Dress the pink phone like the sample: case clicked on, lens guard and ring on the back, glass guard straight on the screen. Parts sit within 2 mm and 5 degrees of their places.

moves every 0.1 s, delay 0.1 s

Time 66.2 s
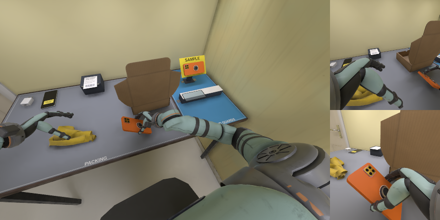C550 R474625330435573479469500595069t512500604i517581606m503582605e582606304 L421596310565572524537497407080t513510603i518411604m503410605e371561210

R500490499495500516500 L515505506507501483500
R500490499495500517500 L515504506506501484500
R501490499495500517500 L515504505506501484500
R501490498495500516500 L515505505507501484500
R500489498495500516500 L516505506507501484500
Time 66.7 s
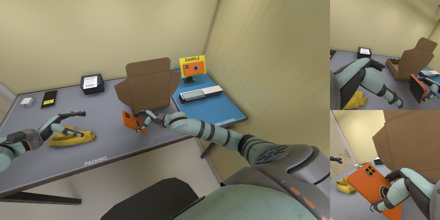C550 R473619330415544472469500595069t512500604i517581606m503582605e588609296 L430598314586541530534498406080t513510603i518411604m503410605e374576210

R499490498495500517500 L516505507507501484500
R499490498494500517500 L515505506507501484500
R499490498494500516500 L516505506506501484500
R500490498495501515500 L524505508506501484500
R500491498496501514500 L532504511506501486500
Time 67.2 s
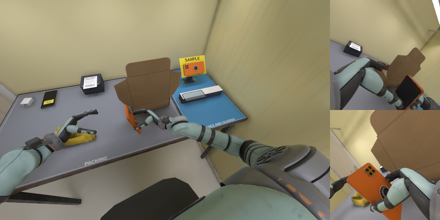C550 R472613329406513470470500595069t512499604i517581606m503582605e588611292 L440601319595509531531499405080t513510603i518411604m503410605e388601212

R500493499497500512500 L538501512504500492500
R500494499497500508500 L540500512502500497500
R500497499498500504500 L534499510
Rt503524499i500485501 L524499506
L512499502
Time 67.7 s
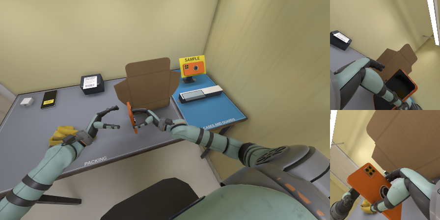C550 R472611329405500470470500595069t512499604i517581606m503582605e587612291 L458602325595500530530500405080t513510603i518411604m503410605e393604223

hold
hold
hold
L501498499
R500498499
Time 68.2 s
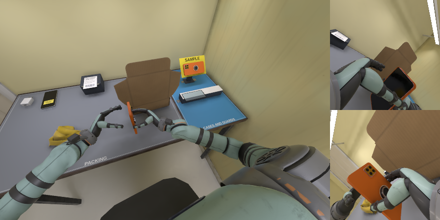C550 R472611329405500470470500595069t512500604i517581606m503582605e587612291 L459602325595500530530500405080t513510603i518411604m503410605e393603224

hold
hold
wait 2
L501497498
R499498498 L501496498
hold
